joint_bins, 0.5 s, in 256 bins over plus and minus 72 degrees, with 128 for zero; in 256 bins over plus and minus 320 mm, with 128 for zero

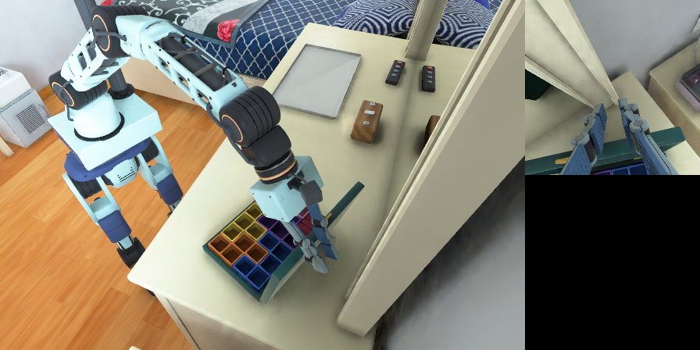R joints -14 47 -20 51 20 49 -6, 822 76 242, 57 6 -82, 5 -100 -3, 22. Torso joints 433. Base. Camera 931 -182 765, -46 46 -76, 71 71 -1

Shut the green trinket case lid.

121 107 128 167 126 110 124 41 128 128 128 128
